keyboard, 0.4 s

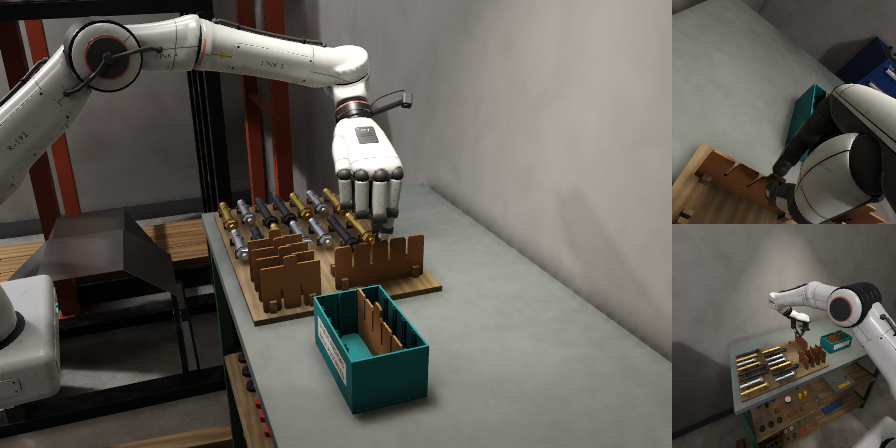R 66 438 986, 0 100 -7, 24 -7 -97, 0, tips 22 52 175, 23 79 177, 9 62 104, -14 57 93, -30 56 84. Base. Camera 553, -1 40 92, 100 3 0

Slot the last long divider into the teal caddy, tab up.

> f4 s1 index 0 0 1 ring 1 0 0 little 1 1 0
